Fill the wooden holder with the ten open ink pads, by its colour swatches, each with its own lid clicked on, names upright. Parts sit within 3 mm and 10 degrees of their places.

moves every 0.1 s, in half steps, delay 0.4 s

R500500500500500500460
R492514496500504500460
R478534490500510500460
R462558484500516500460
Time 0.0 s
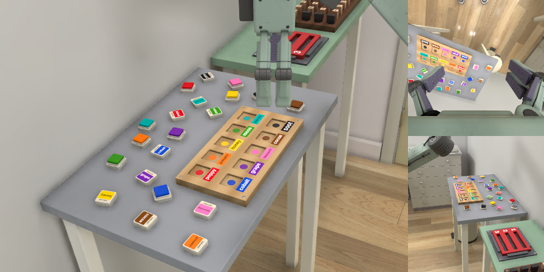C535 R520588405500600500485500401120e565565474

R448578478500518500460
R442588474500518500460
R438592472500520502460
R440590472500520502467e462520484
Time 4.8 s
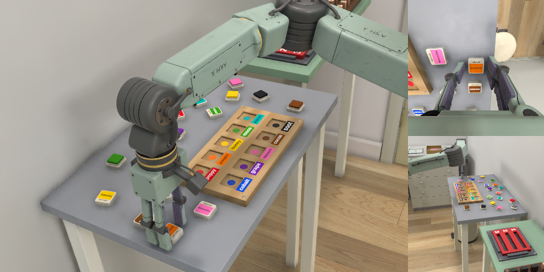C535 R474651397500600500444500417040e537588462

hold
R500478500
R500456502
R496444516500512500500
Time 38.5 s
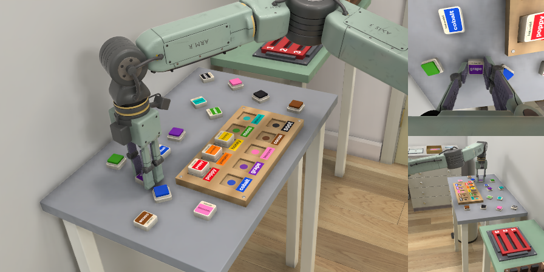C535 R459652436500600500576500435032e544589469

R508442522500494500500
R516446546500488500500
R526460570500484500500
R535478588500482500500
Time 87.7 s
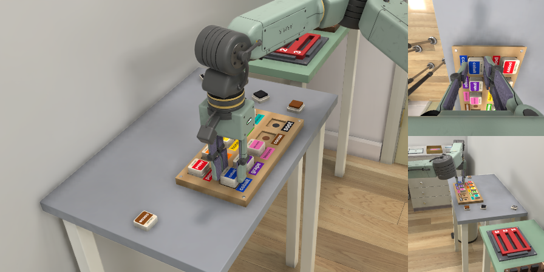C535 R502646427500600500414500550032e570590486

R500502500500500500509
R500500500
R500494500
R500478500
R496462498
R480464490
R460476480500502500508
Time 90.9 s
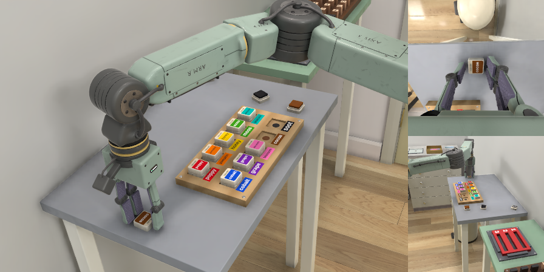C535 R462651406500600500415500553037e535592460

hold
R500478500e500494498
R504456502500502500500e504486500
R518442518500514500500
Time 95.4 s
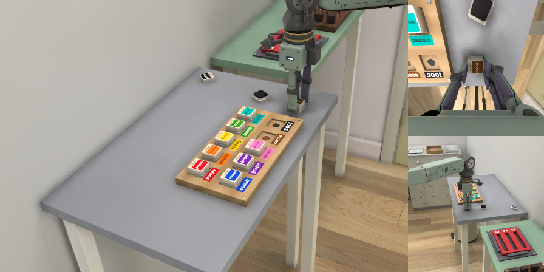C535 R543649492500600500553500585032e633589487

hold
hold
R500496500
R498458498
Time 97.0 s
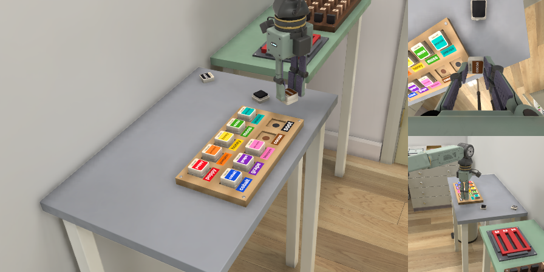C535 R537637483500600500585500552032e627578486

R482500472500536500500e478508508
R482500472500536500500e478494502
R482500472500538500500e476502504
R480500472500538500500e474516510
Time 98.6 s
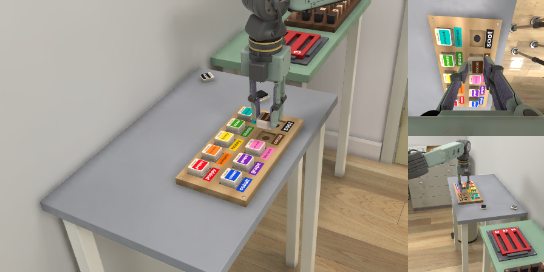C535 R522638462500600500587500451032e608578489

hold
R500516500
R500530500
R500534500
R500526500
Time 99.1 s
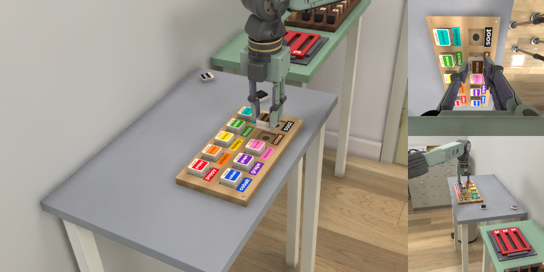C535 R522638461500600500586500450032e608578489

R500518500
R500514500
R500510500
R500510500
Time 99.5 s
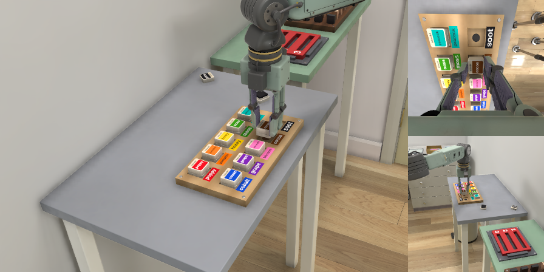C535 R522644461500600500586500450032e608580490

hold
hold
R500502500500500500510
R500502500500500500509
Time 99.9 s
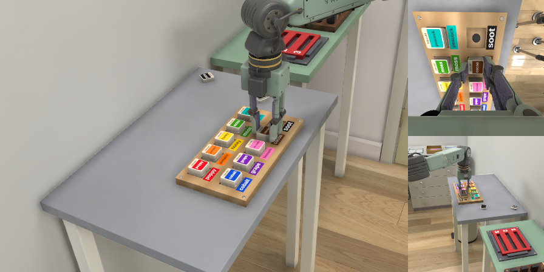C535 R522647461500600500586500450032e608581490

R500500500
R500494500
R500476500
R498462504500502500500
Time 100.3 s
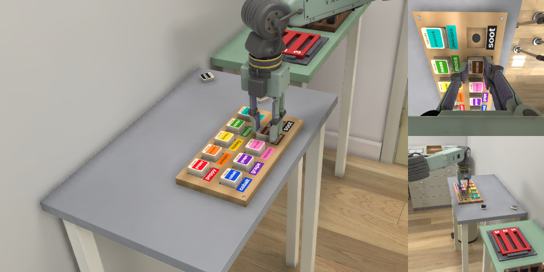C535 R522647461500600500586500450035e608581490

R492464522500508500500
R482476546498516502508
R470488570496520502500
R465494586496522502500
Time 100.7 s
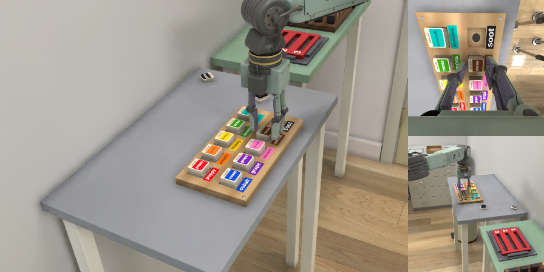C535 R522642462500600500586500449041e608579489

R463498594498522502500
R461500598498522502500e476518506
R461500598498522504500e470520506
R461502596500522504500e466516504
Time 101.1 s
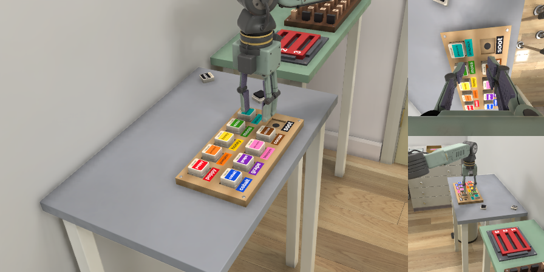C535 R516639475499600497579500438049e607579489

R461502596500522504500
R461502598500524504500
R461500598500524504500
R459500600500524504500
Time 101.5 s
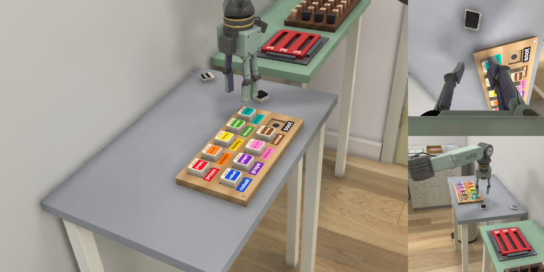C535 R508639496496600496568499426049e600583491

R459504598500522504500
R461508594500522504500
R467512582500522504500
R472516566502522504500
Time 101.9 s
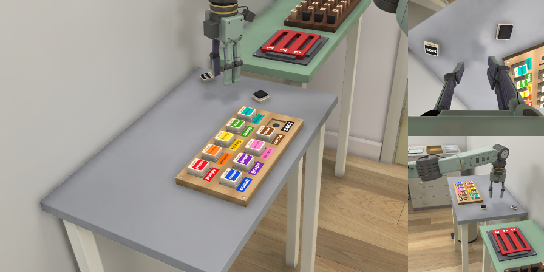C535 R500639517493600495554499416049e589586490

R482514542502518504500
R488510524502512504500
R494506512502508502500
hold
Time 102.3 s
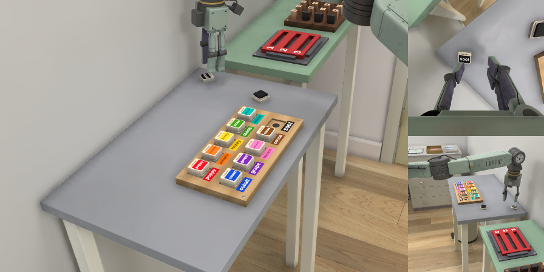C535 R493641534490599494540499408049e573590487

hold
hold
hold
R498518500
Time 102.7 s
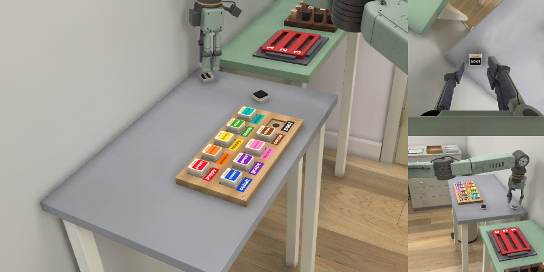C535 R491642537489599496534500406049e571591486

R498536502
R500544502
R500536500500500500474
R500522500
R500510500
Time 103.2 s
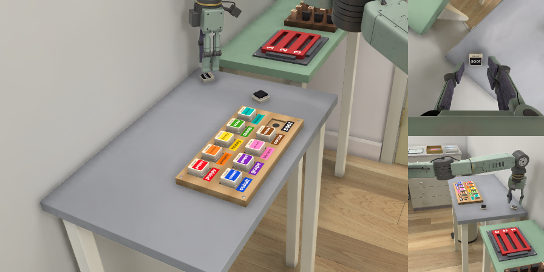C535 R491645537488599496534500406049e571593487

hold
hold
R500500500
hold
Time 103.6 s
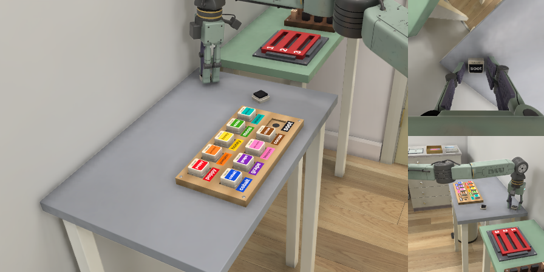C535 R491651537489599496534500406038e572596487

R500496500
R500478500
R500456500500498500500
R506444494500486500500
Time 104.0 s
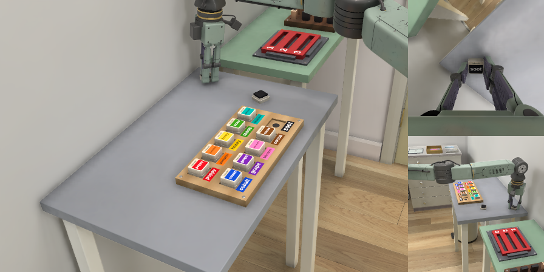C535 R491651537489599496534500406032e572596487

R512446488500474500500
R520462482500464500500
R526478476500460500500
R528492474500460500500
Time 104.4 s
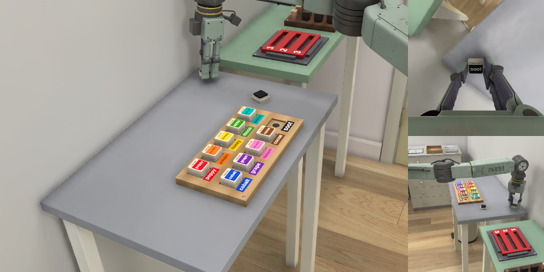C535 R491645537488599496535500406032e571592487

R526498474498460500500
R526500474498460500500
R528500476500460498500
R528500476500460498500
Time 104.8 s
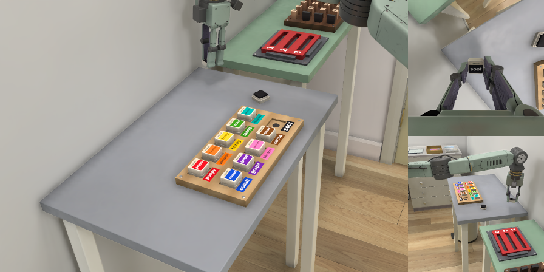C535 R495638534490599494556501417032e576589488

R526500476498460500500
R526502474498460500500
R526500474498460500500
R528500474500460500500
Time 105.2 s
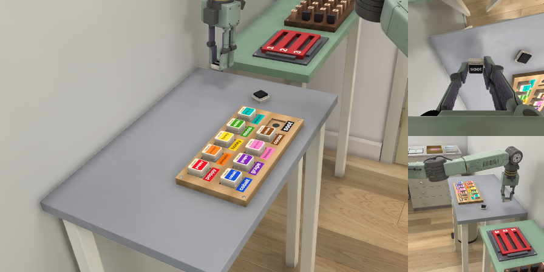C535 R501638528492599491577501437032e584588490

R528500476500460500500
R526500476500460500500
R526500476498460498500
R526500474498460498500
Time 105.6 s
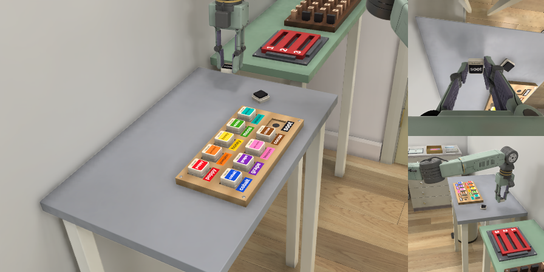C535 R506638523495599489593500462032e590588491

R528500474500460500500
R528500476500462500500
R528500476500460500500
R526500474498458500500
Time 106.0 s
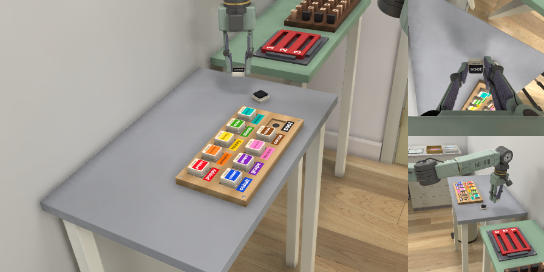C535 R513638517500599488600500495032e598588492

R526500476498460498500
R524500478500460498500
R518500484500462500500
R512500490500468500500e508490498
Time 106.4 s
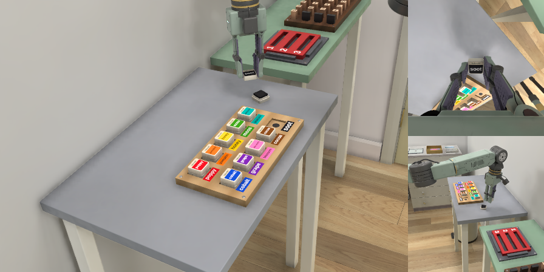C535 R518638511502599489597500524032e603589492

R508500494498478500500e504480496
hold
R500500498500496500500
hold
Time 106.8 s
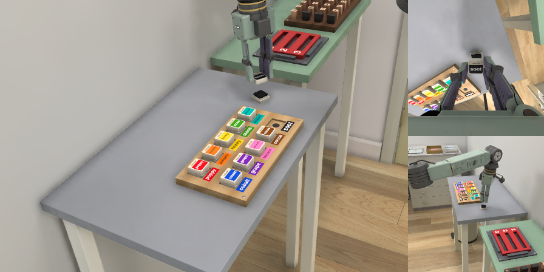C535 R523638507506599490586500550032e606588492

R500500500
hold
hold
hold
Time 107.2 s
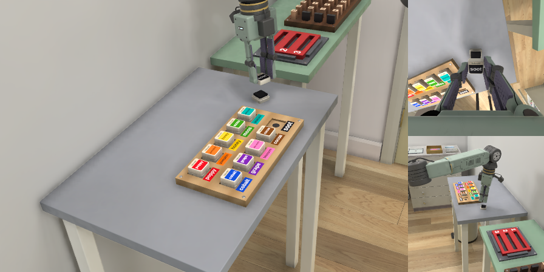C535 R524638507507599490582500557032e607586491

R498516502
R498532504
R498538502
R500534500
R500526500
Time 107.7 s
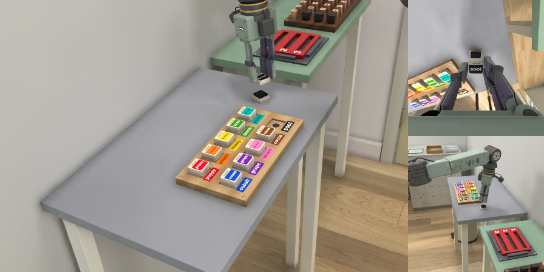C535 R524638507507599490582500557032e607586491

R500520500
R500516500
R500514500
R500518500
